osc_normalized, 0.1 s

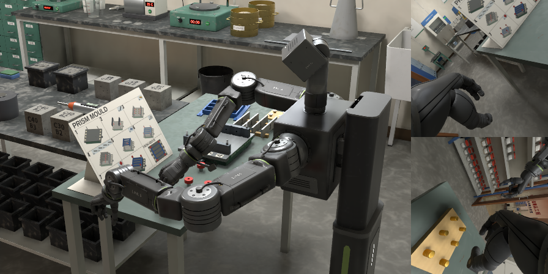R 495 139 879, 52 -13 -85, 17 98 -4, 15, tips 14 19 90, 15 55 90, 5 36 62, -8 33 55, -18 33 50. L 533 407 897, 0 0 -100, -97 26 0, 34, tips 13 -16 104, 20 -62 105, 6 -63 106, -9 -34 55, -18 -33 50. Base. Camera -427 1540 1815, 44 -80 -41, -88 -48 -1

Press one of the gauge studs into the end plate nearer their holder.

[-0.031, 0.037, -0.035, -0.004, -0.088, -0.030, 0.68, 0.006, 0.013, -0.002, 0.000, 0.000, 0.000, 0.000, 0.000, 0.006, 0.000, 0.000, 0.000, 0.000, 0.000, 0.000, 0.000, 0.000, 0.000, 0.000, 0.000, 0.000, 0.16, 0.000, 0.000, 0.000, 0.000, 0.000, 0.000, 0.000, 0.000, 0.000, 0.000, 0.000, 0.000, 0.000, 0.000, 0.000, 0.000, 0.000, 0.000]
